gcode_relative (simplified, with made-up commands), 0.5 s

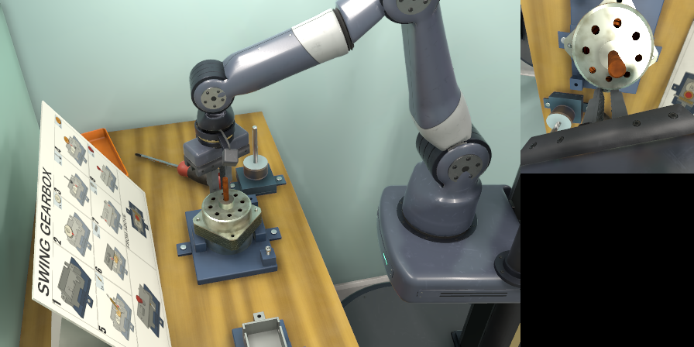R 505 67 83, -1 0 -100, 79 61 -1, 14. Base. Camera 417 885 791, 1 -77 -63, -100 0 -1

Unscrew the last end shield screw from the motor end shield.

G91 G1 X-3.8 Y-0.8 Z0.0 A-0.5 B-0.2 C-45.6 S13.6
